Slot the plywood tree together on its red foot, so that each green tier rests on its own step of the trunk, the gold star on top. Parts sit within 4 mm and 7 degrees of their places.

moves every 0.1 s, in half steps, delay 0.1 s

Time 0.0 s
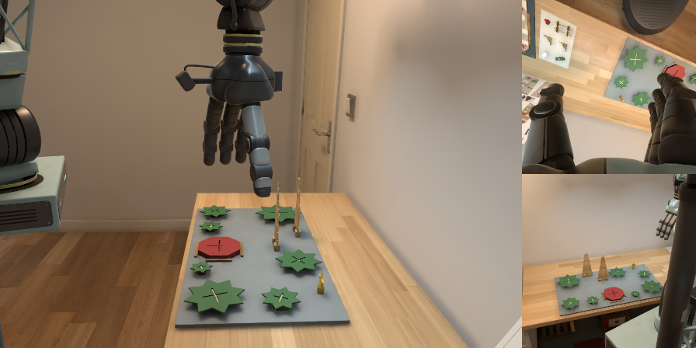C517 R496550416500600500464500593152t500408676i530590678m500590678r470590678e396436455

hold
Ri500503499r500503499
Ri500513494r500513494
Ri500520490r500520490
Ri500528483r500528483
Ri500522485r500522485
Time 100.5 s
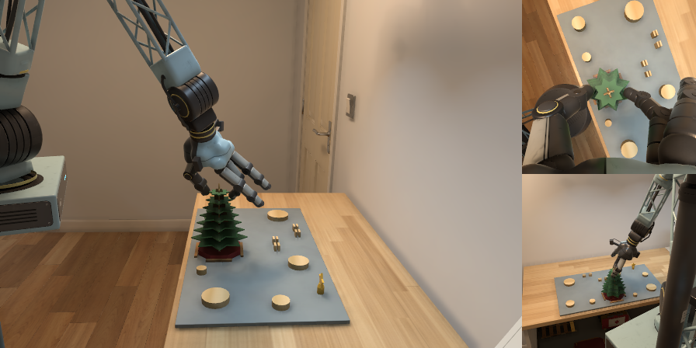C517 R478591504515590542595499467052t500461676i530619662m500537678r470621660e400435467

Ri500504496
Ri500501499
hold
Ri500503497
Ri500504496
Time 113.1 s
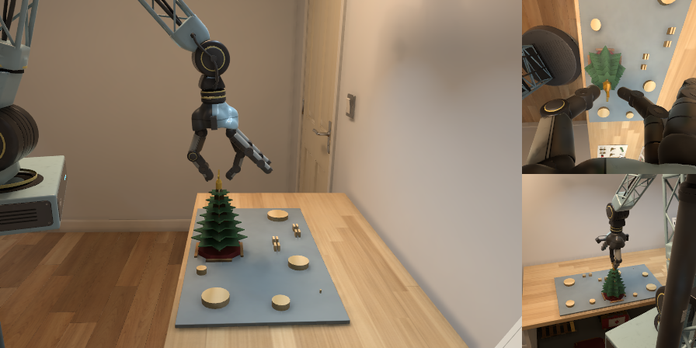C517 R479578505507600502600493505030t500472676i530622659m500525678r470622660e391432482

R500460500
R504448500
R512438503r500501499
R520436505
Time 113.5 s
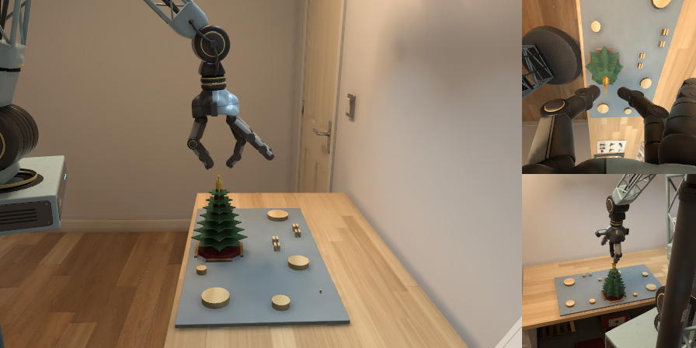C517 R479569505508600502600492505030t500473676i530622659m500525678r470624658e385431481

R530440508
R530454508
R524470507
R512484503
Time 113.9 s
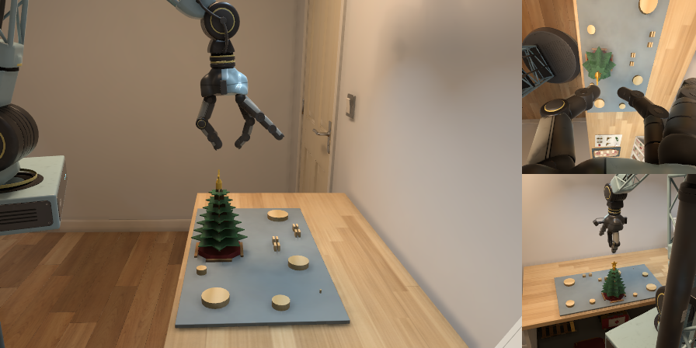C517 R485558507507600502600492505030t500473676i530622659m500525678r470625657e383430481

R504492500
hold
hold
hold
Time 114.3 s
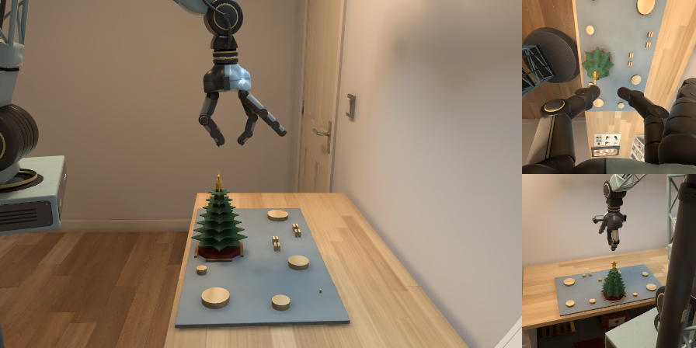C517 R486556507507600502600493505030t500473676i530622659m500525678r470625657e383430481

hold
hold
hold
hold
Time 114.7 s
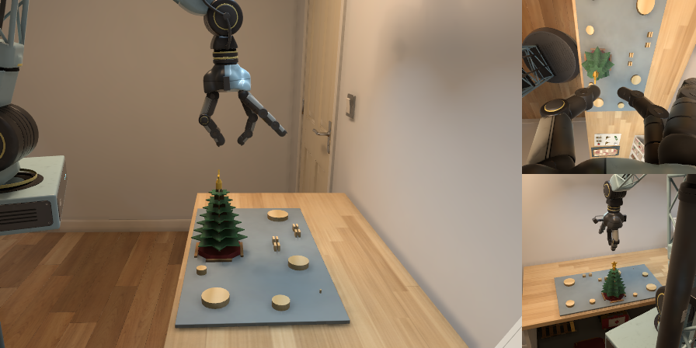C517 R486556507507600502600493505030t500473676i530622659m500525678r470625657e383430481

hold
hold
hold
hold
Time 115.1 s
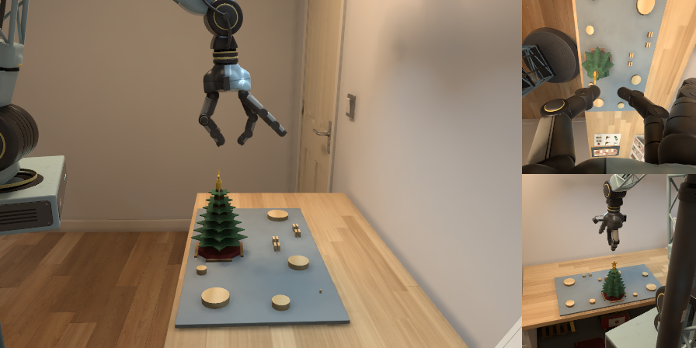C517 R486556507507600502600493505030t500473676i530622659m500525678r470625657e383430481

done
